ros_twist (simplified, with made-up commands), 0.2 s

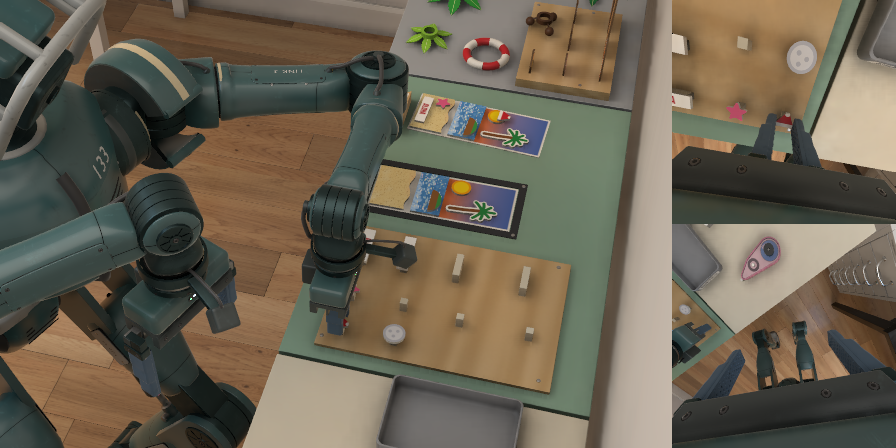R 407 -87 259, 0 0 -100, 0 -100 0, 110. L 405 176 31, -1 -1 -100, 37 -93 0, 21. Base. Camera 972 -547 1234, -41 53 -74, 80 60 -2

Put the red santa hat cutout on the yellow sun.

right_twist: {linear: {x: 0.000, y: 0.000, z: 0.000}, angular: {x: 0.00, y: 0.00, z: 0.00}}
right_gripper: {position: 0.110}
left_twist: {linear: {x: 0.000, y: 0.005, z: 0.024}, angular: {x: 0.00, y: 0.00, z: 0.00}}
left_gripper: {position: 0.018}
cmd_vel: {linear: {x: 0.000, y: 0.000}, angular: {z: 0.00}}
